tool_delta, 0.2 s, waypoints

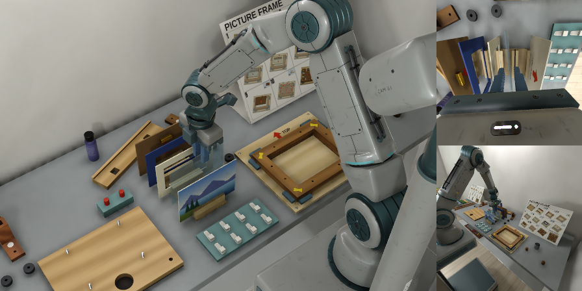R -43 1092 988, -2 100 2, 66 2 -75, 19. Base. Camera 1224, 0 73 68, 100 0 0

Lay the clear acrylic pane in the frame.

R500500500500500500481 B500500500
